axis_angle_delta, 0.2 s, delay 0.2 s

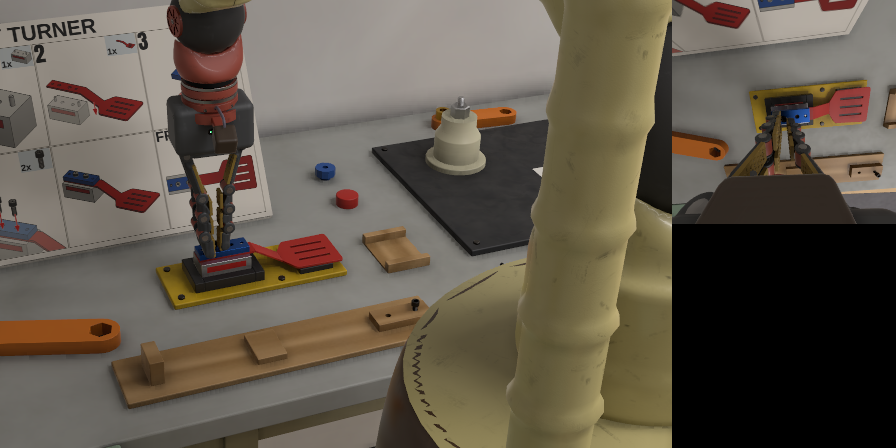R 660 -125 892, -1 0 -100, -42 -91 0, 8. Camera -262 595 1594, 61 -61 -51, -70 -72 3

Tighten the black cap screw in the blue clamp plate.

position: 0.5 0.3 -0.1; rotation: -0.01 0.00 -1.00 55.4; gripper: 0.0
